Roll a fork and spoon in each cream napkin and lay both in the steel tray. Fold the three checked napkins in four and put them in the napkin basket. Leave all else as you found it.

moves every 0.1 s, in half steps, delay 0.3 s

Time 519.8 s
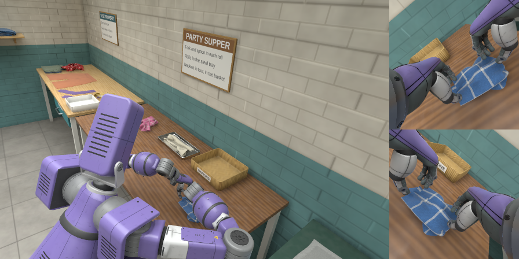C527 R532717462497600504561499579028t515525624i521569625m504568625r488568621e553666373 L510717487504600497414502449038t515480625i521427625m504426625r487426622e417683503

R521474478497488497500 L476476542503524503500
R522482474497490497500 L473482543502522504500
R520488475497490497500 L473486543502520501500
R518494478498492499500 L478492536502516501500
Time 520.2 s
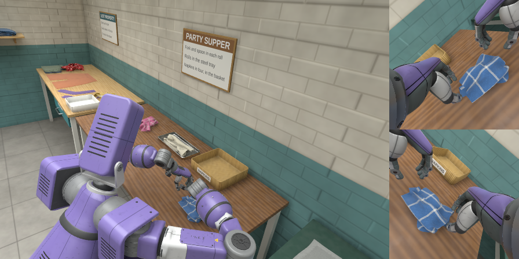C527 R535711459499600502554499584038t515521624i521573625m504574625r488574621e552663367 L506711494502600499407501464038t515480625i521427625m504426625r487426622e411679506

R514498486 L486498527502510501500e481488505
R506500492500498500500 L494500513
hold
R500500500
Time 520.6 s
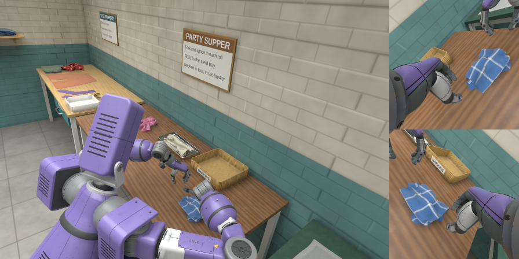C527 R539709454500600501550500587038t515521624i521573625m504574625r488574621e552661361 L501709501500600500403500476038t515480625i521427625m504426625r487426622e405676508

hold
Lt500499500m500501500
L507504498500498500500
L515510494500492500500
L523518491500486500500
L529524487500482500500
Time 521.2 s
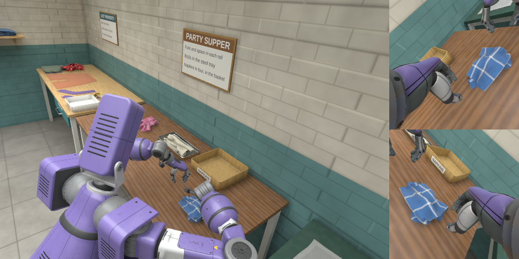C527 R539709454500600500549500587038t515521624i521573625m504574625r488574621e551661360 L502710502500600500403500475037t515479625i521427625m504427625r487426622e405676508

L529530487500480500500
L524532489501478498500
L523536488501478498500
L520538488501480498500
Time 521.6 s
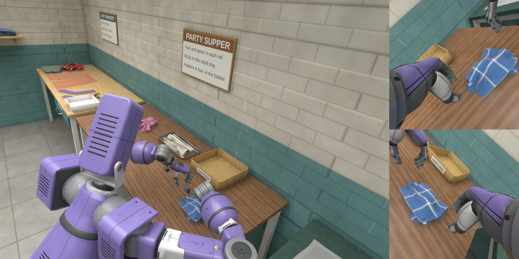C527 R539709454500600500549500587038t515521624i521573625m504574625r488574621e551661360 L507714499500600500407500464037t515479625i521427625m504427625r487426622e411679506

L516540490501484498500
L511540493
L507538495500496500500
L503534497
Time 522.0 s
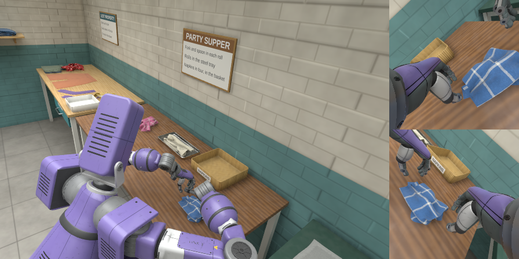C527 R539709454500600500549500587038t515521624i521573625m504574625r488574621e551661360 L511722497501600500413501451037t515479625i521427625m504427625r487426622e416684503

L501526498500500500500e498506499
L499518502
L499510502
hold
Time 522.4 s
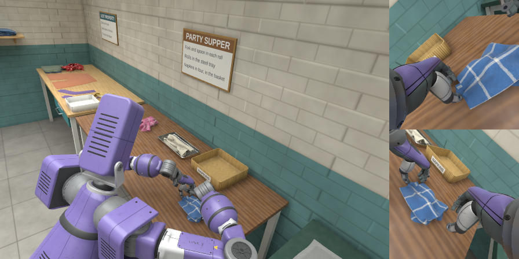C527 R539709454500600500549500587038t515521624i521573625m504574625r488574621e551661360 L512729496501600500414501449037t515479625i521427625m504427625r487426622e417687502

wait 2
L500504500
L500506500
L500508500
L500506500
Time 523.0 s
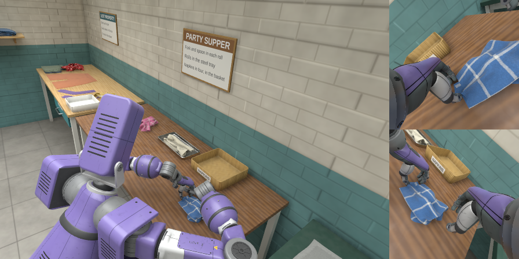C527 R539709454500600500549500587038t515521624i521573625m504574625r488574621e551662360 L512731496501600501414501450037t515479625i521427625m504427625r487426622e417687502

L500508500
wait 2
Lt500495500i500505500m500504500r500505500
hold
Li500505500m500504500r500505500
L500506500t500494500i500505500m500504500r500505500
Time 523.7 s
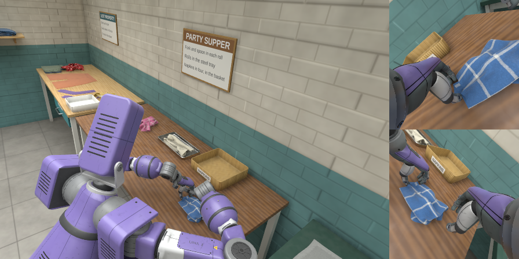C527 R539709454500600500549500587038t515521624i521573625m504574625r488574621e551662360 L512731496501600500414501450037t515479624i521427625m504428625r487427622e417688502

Li500505500m500504500r500505500
Lt500493499i500505500m500504500r500505500
Lt500492499i500505500m500504500r500505500
L500508500i500505500m500504500r500505500
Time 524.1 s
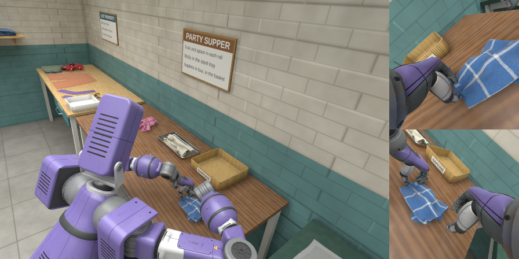C527 R539709454500600500549500587038t515521624i521573625m504574625r488574621e551662360 L512731496501600500414501450029t515478625i521434625m504433625r487434622e417688502

Lt501494500i500505500m500504500r500505500
Lt501494500i500505500m500504500r500506500
Lt501494500i500506500m500505500r500506500
Lt501493500i500506500r500506500
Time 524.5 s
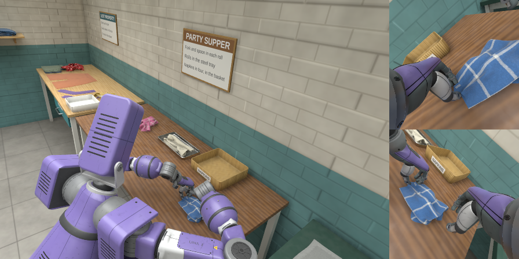C527 R539709454500600500549500587038t515521624i521573625m504574625r488574621e551662360 L512731496501600500414501450019t514473625i521440626m504438625r487440622e417688502

Lt500492499i500506499m500505500r500506500
Lt500492499i500506499m500505500r500506500
L500508503t500491499i500505499m500505500
Lm500505500
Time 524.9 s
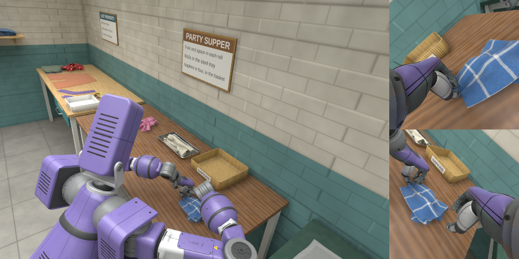C527 R539709454500600500549500587038t515521624i521573625m504574625r488574621e551662360 L512731496501600500414501450009t515469625i521447626m504444625r487448622e417688502

Lt501491499m500505500
Lt501490499i500503499m500504500
L499506502t501489499
Lt501489497i500505498m500502499
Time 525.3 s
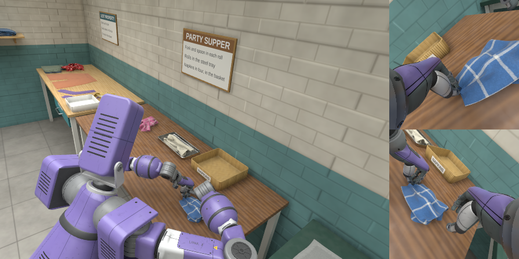C527 R539709454500600500549500587038t515521624i521573625m504574625r488574621e551662360 L512731496501600500414501450000t514466626i521450625m504450625r487453622e417688502

L500508500t502481493i499510496m501504498
L500508500t503475489i498513494m501506496
Lt503476489i498513494
Lt503478490
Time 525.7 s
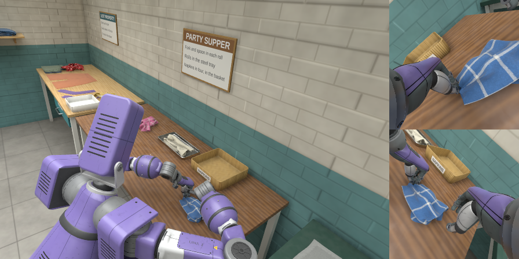C527 R539709454500600500549500587038t515521624i521573625m504574625r488574621e551662360 L512731496501600500414501450000t514461626i521452625m504453625r487453622e417688502

Lt504479491m501507497
L499508502
hold
hold
hold
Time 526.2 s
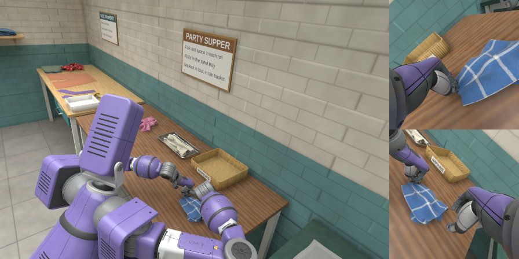C527 R539709454500600500549500587038t515521624i521573625m504574625r488574621e551662360 L512731496502600501414502450000t512457624i520453625m505452626r487453622e417688502

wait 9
L500496500
L497492500
L500482500
L500472500
L500462500503500497500
L498460499505498494500
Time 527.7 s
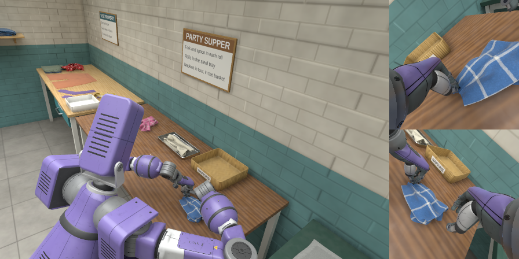C527 R539709454500600500549500587038t515521624i521573625m504574625r488574621e552662360 L512730496501600500414501450000t512457624i520452625m505452626r487453622e417687502

L498460499506498489500
L500462497507500488500
L500462497507502488500t503496499i501501500m499499499r500496500
L501462496506500489500i501500500
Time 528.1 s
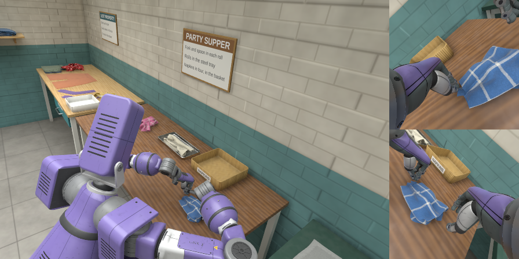C527 R539709454500600500549500587038t515521624i521573625m504574625r488574621e551662360 L512722496504600503414505449000t512457624i520452625m505452626r487453622e416685503

L501464496506500489500e492486506
L500470497505500491500i500501499m500500499
L500478497504500493500t502499500i500500499
L501484498504500495500t502498499
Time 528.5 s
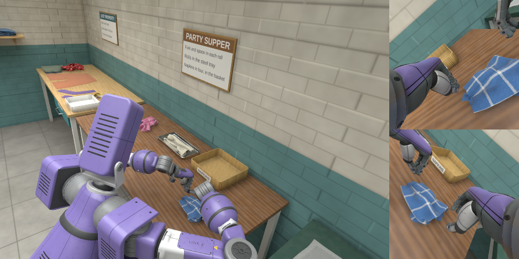C527 R539709454500600500549500587038t515521624i521573625m504574625r488574621e551661360 L512714496513599508415515450000t513457624i521450625m504450626r487449622e414683504

L501492498t502497499i500502500
Li500502500
L500500500
Lt501499499i500501499
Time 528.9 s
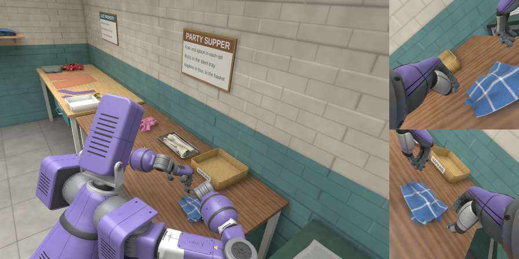C527 R539709454500600500549500587038t515521624i521573625m504574625r488574621e551661360 L513710495517598511416520450000t513457624i521449625m504450625r487449622e414682505

Lt501499499m500500501
Lm500500501
Lm500501500
Li501498500m500501499
hold
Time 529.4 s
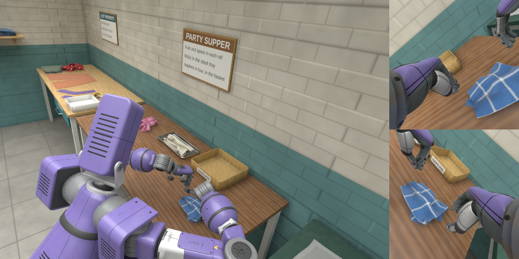C527 R539709454500600500549500587038t515521624i521573625m504574625r488574621e551661360 L513710495517598511416520450000t513459624i522451625m504450625r487449622e414682505

hold
hold
Lt501497499
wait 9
Li501497501
hold
hold
Li500498500
hold
Lt501497499
hold
hold
L498502496499498502500t501498499i501496501
L498504490497496503500t501505500i502491501m500494500r500494500
L497508487495492506500t501516501i502481503m500486501r500486501
L497512485494490508500t500522501i501478501m500483501r500483500
L495518483494490508500t500517500i499482499m501483500
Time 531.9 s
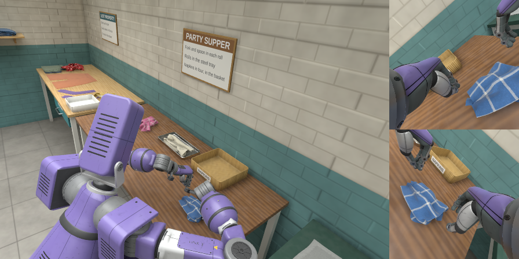C527 R539709454500600500549500587038t515521624i521573625m504574625r488574621e551661360 L512710495516598510416519449000t513459623i523449626m504449625r487447622e414682505

L497522482494490508500i498491498r500491499
L498524483492488509500t501503500r500494500
L500528484492488509500t501500500r500496500
L500530484492488509500i499500500
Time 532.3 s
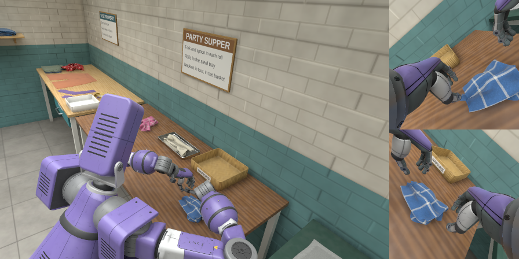C527 R539709454500600500549500587038t515521624i521573625m504574625r488574621e551661360 L511713491510599507419512442038t513480624i523426626m504428625r487430622e418683503

L500532487494490508500
L502536488495492506500i499501500
L502538488498496506500t501499501e509512492
L502538491i500501500e505512494
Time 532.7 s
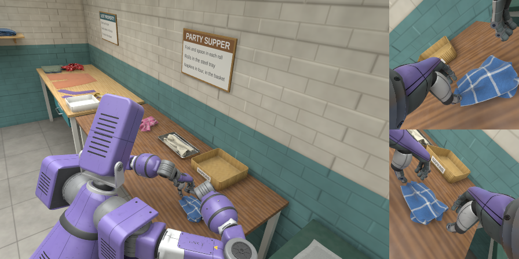C527 R539709454500600500549500587038t515521624i521573625m504574625r488574621e551661360 L511720488504600502424504435039t514480624i521425626m504427625r487426622e422686501

L501532496500500500500e498512496
L500528500
L499518502
L500510500
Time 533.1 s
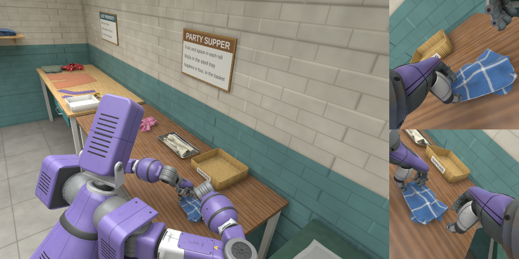C527 R539709454500600500549500587038t515521624i521573625m504574625r488574621e552662360 L511727486501600501425501434038t515480625i521427626m504427625r487426622e423689499

hold
hold
hold
Lt500494500i500505500m500505500r500506500
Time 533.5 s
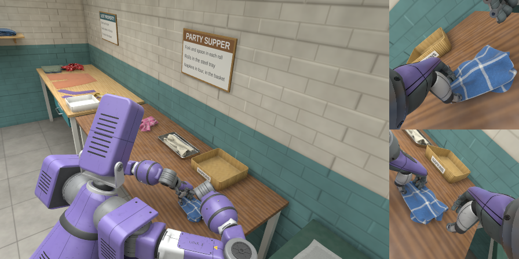C527 R539709454500600500549500587038t515521624i521573625m504574625r488574621e551662360 L511730486501600501425502434038t515479625i521427626m504427625r487426622e422690499

hold
Lt500494500i500506500m500505500r500506500
Lt500494500i500506500m500505500r500506500
Lt500495500i500506500m500505500r500506500
Lt500495500i500506500m500505500r500506500
Lt500494500i500507500m499505500r500506500
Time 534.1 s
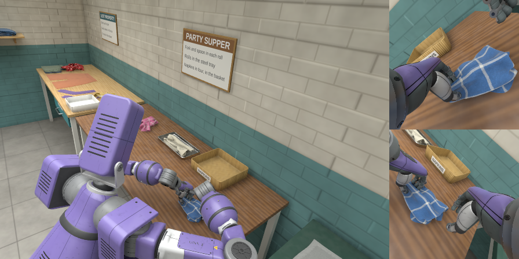C527 R539709454500600500549500587038t515521624i521573625m504574625r488574621e551662360 L511730486501600501425502434026t515473625i521432626m504432625r487433622e422690499

Lt500494500i500507500m499505500r500506500
Lt500493499i500508499m500505500r500506500
Lt500493499i500508499m500506500r500506500
Lt500494499i500508499m500506499r500506500
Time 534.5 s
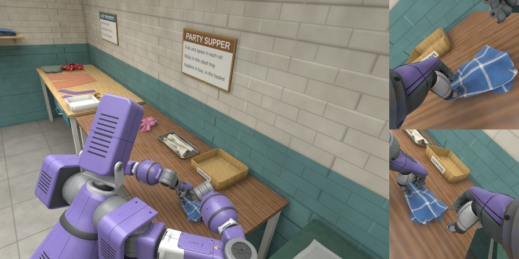C527 R539709454500600500549500587038t515521624i521573625m504574625r488574621e551662360 L511730486501600501425501434014t515467625i521438626m504439626r487441622e422690499

Lt500494499i500507499m500506499r500506499
Lt500498499i500508498m500506499r500506499
Li499503499m500506499
Lm500507499
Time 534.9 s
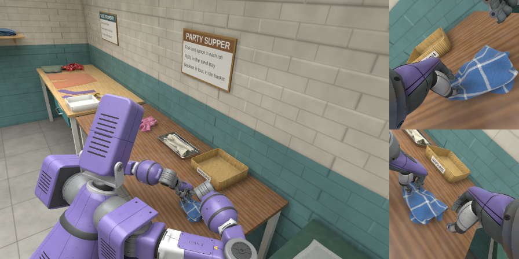C527 R539709454500600500549500587038t515521624i521573625m504574625r488574621e551662360 L511730486501600501425501434004t515463625i521444627m504445626r487448622e422690499

Lt501495499i499503499m501502499
Lt501487496i500508497m501503498
Lt502479493i499513495m501505497
Lt503475490i499515494m501507496
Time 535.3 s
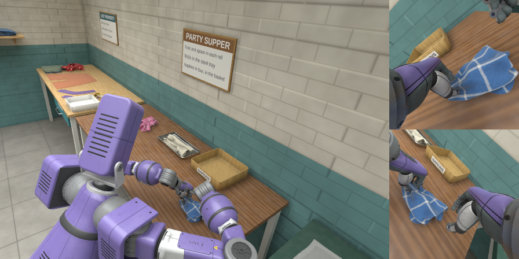C527 R539709454500600500549500587038t515521624i521573625m504574625r488574621e551662360 L511730486501600501425501434003t515465625i521446626m503449626r487453621e422690499

hold
hold
hold
Lt503479492
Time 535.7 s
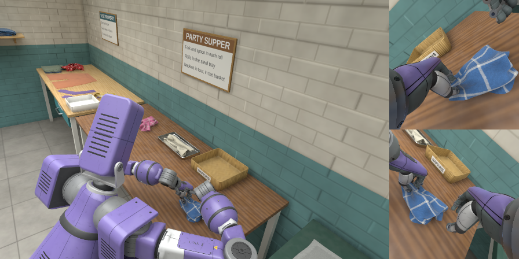C527 R539709454500600500549500587038t515521624i521573625m504574625r488574621e551662360 L511730486501600501425501434000t515462624i522448626m504447626r487453621e422690499

hold
hold
hold
Lm500509496
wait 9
L500492500
L500482500
L500470500
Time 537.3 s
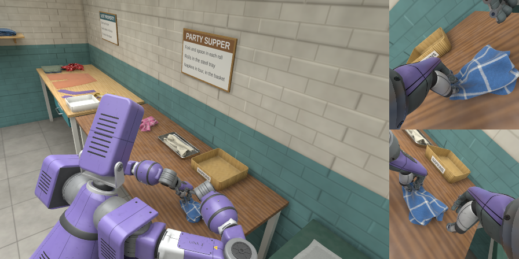C527 R539709454500600500549500587038t515521624i521573625m504574625r488574621e551662360 L511730486501600501425501434000t515460624i523447626m504447626r487453621e422690499

L500460500
L500454500505498497500
L499452502509498492500
L499452504512498489500
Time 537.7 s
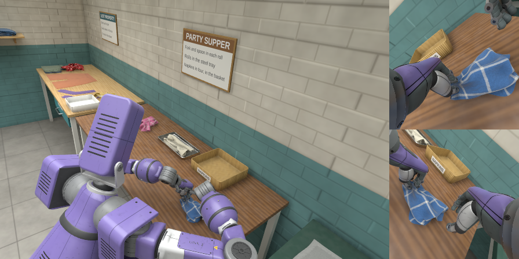C527 R539709454500600500549500587038t515521624i521573625m504574625r488574621e551662360 L511724486501600501425501434000t515460624i523447626m504448626r487453621e423688500

L499452507511496486500e495480509
L501456508510496488500
L501462508510498490500
L499472507508498494500
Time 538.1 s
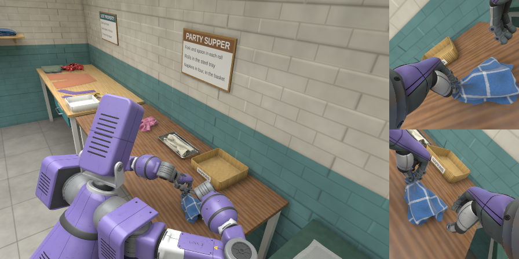C527 R539709454500600500549500587038t515521624i521573625m504574625r488574621e551662360 L511714487509599508427512433000t515460624i523447626m504448626r487453621e423684501

L501480506505498494500
L500490503
hold
hold
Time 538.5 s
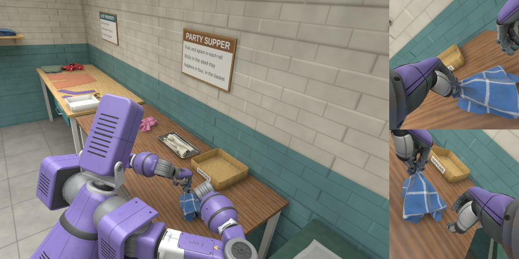C527 R539709454500600500549500587038t515521624i521573625m504574625r488574621e551661360 L512707489515598514429520432000t515460624i523447626m504448626r487453621e423682502

hold
L502486504503502497500
L502468510505504494500
L504450514506504492500
L506438518509506489500e494468511
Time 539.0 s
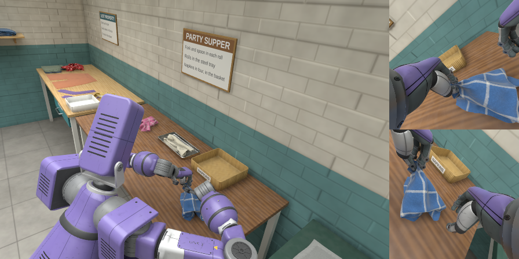C527 R539709454500600500549500587038t515521624i521573625m504574625r488574621e551662360 L512706489516598515429522433000t515460624i523447626m504448626r487453621e422682502

L508426522512506489500e491462514
L508422525512506489500e490464512
L508422528511506486500e490466510
L507422529511508486500
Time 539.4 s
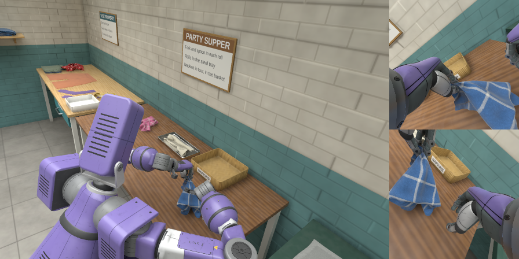C527 R539709454500600500549500587038t515521624i521573625m504574625r488574621e551662360 L513693493523595520428531437000t515459624i523447626m504448626r487453621e421676505

L509422530511508486500
L510422532511508486500
L510422532510510485500
L509426533509510486500e484472507
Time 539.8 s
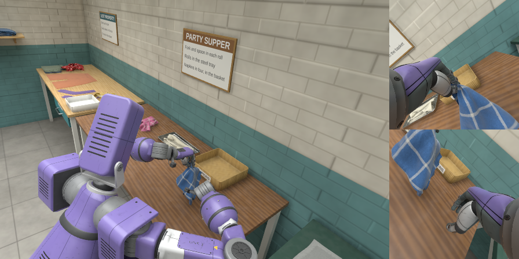C527 R539709454500600500549500587038t515521624i521573625m504574625r488574621e551661360 L515677499533591526429542444000t514459624i523447626m504448626r487453621e418669507

L509426536509510486500e481472508
L510426539510510485500
L510428539510510485500
L511428540509508486500
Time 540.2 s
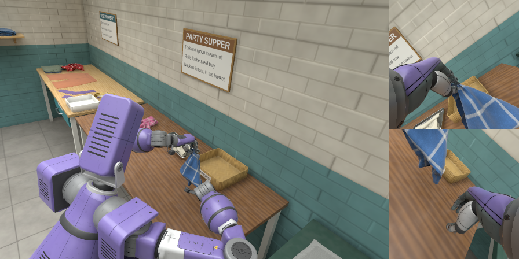C527 R539709454500600500549500587038t515521624i521573625m504574625r488574621e551662360 L518660507544585530430553452000t514459624i523447626m504448626r487453621e415663508

L511436537507508488500
L510444532507508488500
L507456526506506489500
L503470518505504494500
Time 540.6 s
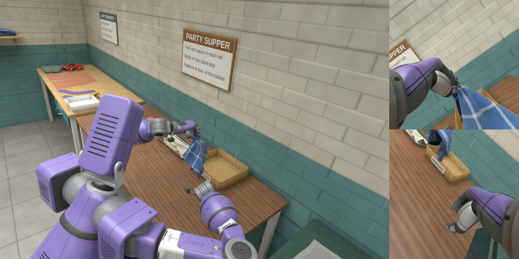C527 R539709454500600500549500587038t515521624i521573625m504574625r488574621e551662360 L521646515554578531433562460000t514459624i523447626m504448626r487453621e414659508

L502484510503502497500
hold
hold
hold
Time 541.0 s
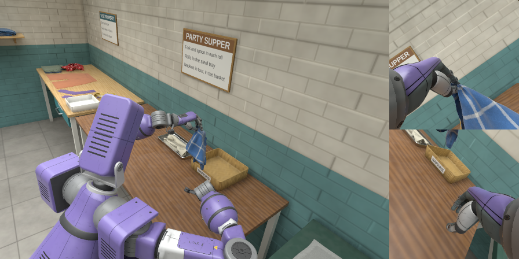C527 R539709454500600500549500587038t515521624i521573625m504574625r488574621e551662360 L522638519559574532434567465000t514459624i523447626m504448626r487453621e414658508

hold
hold
hold
hold
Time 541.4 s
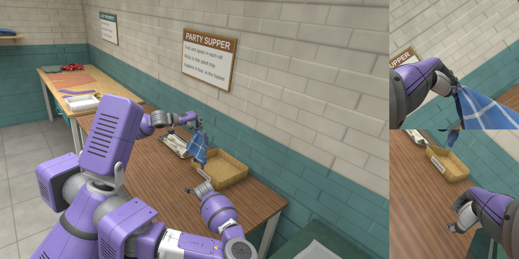C527 R539709454500600500549500587038t515521624i521573625m504574625r488574621e551662360 L522638519559574532435567465000t514459624i523447626m504448626r487453621e414658508

hold
hold
hold
hold
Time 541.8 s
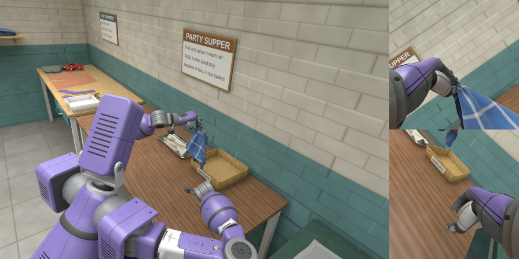C527 R539709454500600500549500587038t515521624i521573625m504574625r488574621e551662360 L522638519559574532435567465000t514459624i523447626m504448626r487453621e414658508

hold
hold
hold
hold
